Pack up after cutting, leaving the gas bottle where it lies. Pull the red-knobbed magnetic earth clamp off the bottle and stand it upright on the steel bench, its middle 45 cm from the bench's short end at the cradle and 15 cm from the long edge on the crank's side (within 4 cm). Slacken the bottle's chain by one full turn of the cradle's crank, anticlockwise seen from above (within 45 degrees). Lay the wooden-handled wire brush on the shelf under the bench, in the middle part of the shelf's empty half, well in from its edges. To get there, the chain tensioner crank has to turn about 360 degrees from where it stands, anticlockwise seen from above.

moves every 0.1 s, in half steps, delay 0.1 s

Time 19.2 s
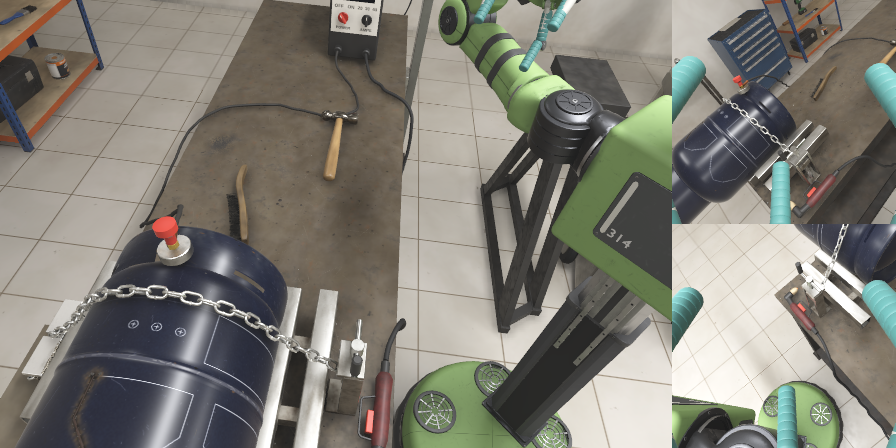C548 R566574399452550428413480544102e571602475 L594566307432507573572492569102e656626249

hold
R488504496500504498500
R472512490500510494500
R442524479498518488500
R416534471498526482500
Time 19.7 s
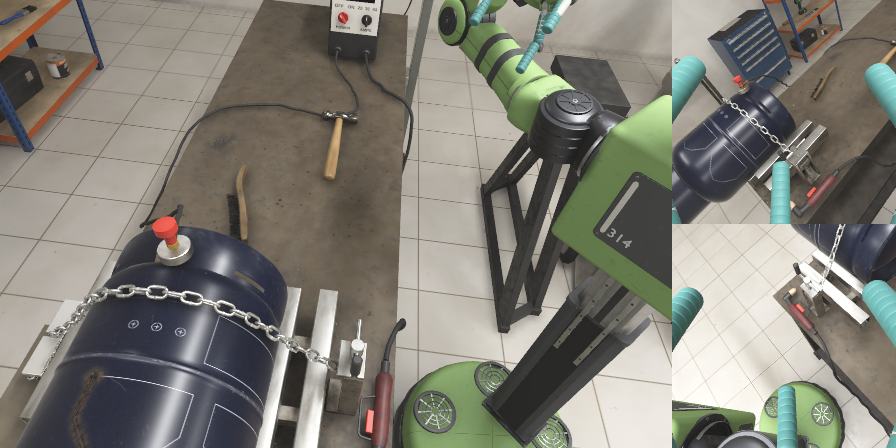C548 R563575398451551429414482547102e570602475 L595566307432507573572492569102e656626249

R395542462498532478500
R383548458498536476500
R379550456498538476500
R381550458496538476500
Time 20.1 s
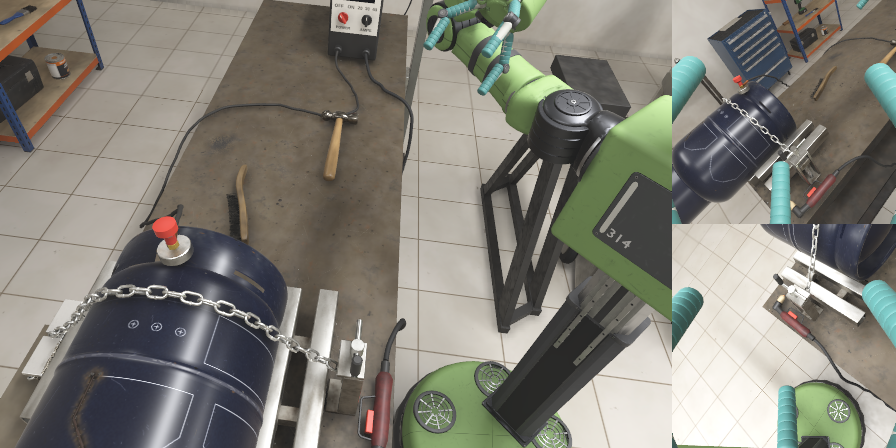C548 R546582392446557438422493562102e564602472 L594566307432507573572492569102e656626249

R381550458496540476500
R381550458496540474500
R379550458498540474500
R379548456498538476500
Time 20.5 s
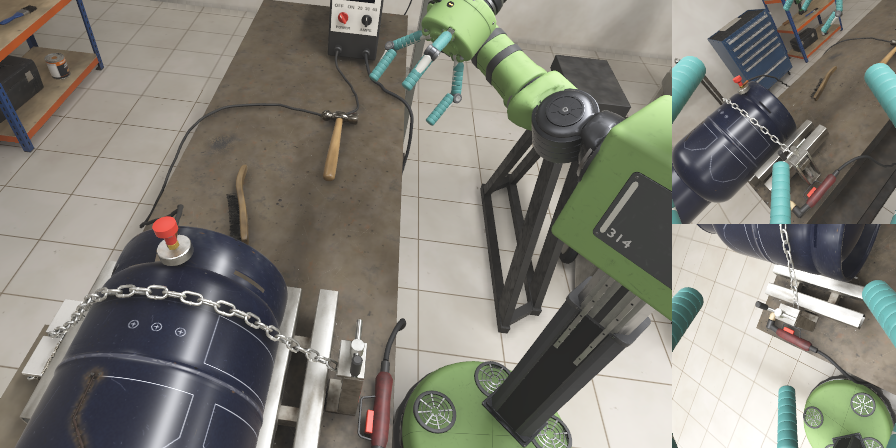C548 R526590385442564450437505578102e563597471 L594566307431507573572492569102e656626249

R379548456496538476500
R379548456496538476496
R379546456496538476500
R377544456496538476492
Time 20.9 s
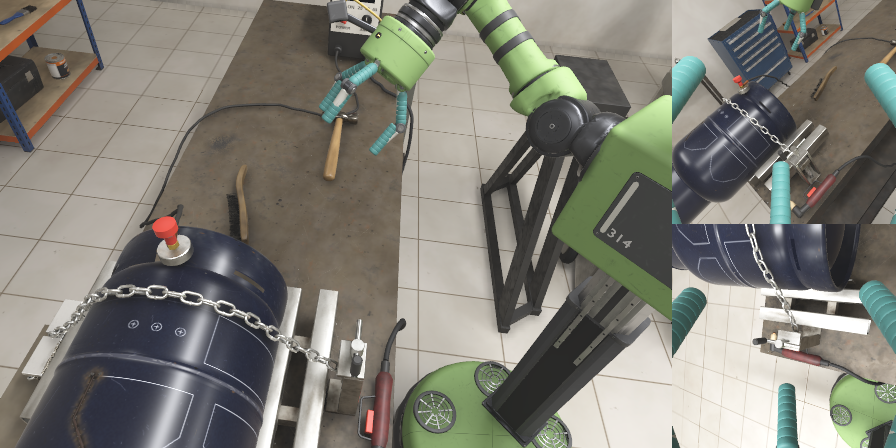C548 R506599378443573462458514590098e563580464 L594566307431507572572492569102e656626249

R377542454496538478500
R377542454496538476493
R377540454496538476500
R377538454496538476493
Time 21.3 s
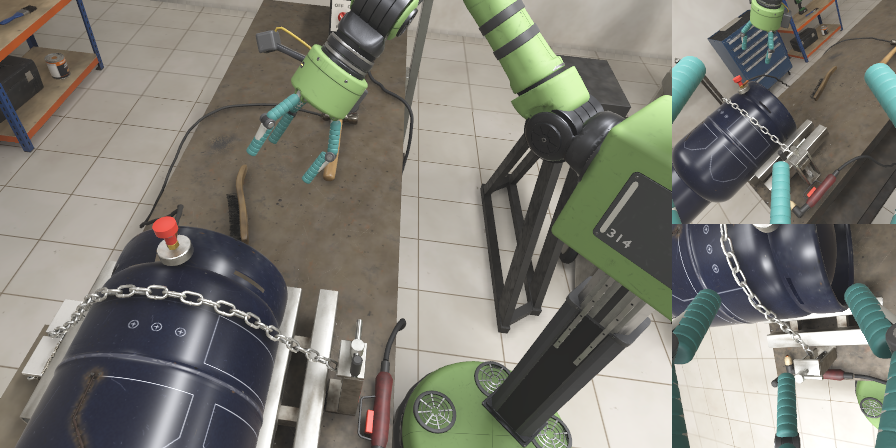C548 R486606371447581473481519596085e556566447 L594566307431507572572492569102e656626249

R379536454496538478500e428502363
R381534454496538478497e420532365
R397532458496532480500e428548375
R416528467496526484500e442550391
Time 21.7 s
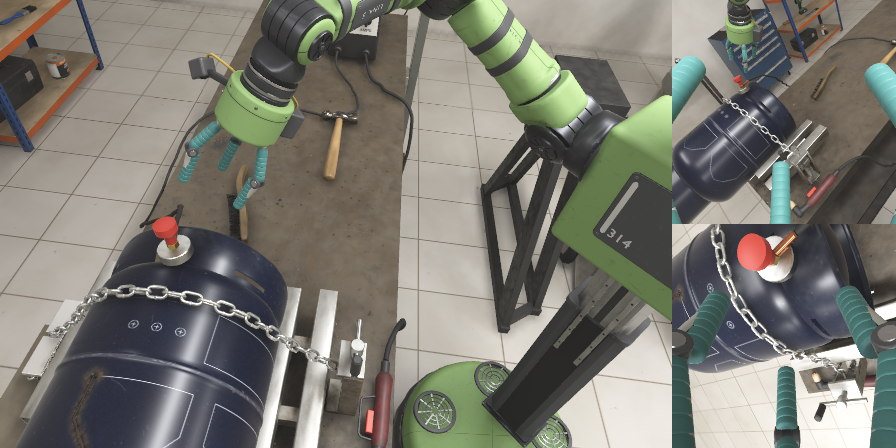C548 R466612364454587483506521598075e544565425 L594566307431507572572492569102e656626249

R446520477498516490500e465536421
R472508486
hold
hold
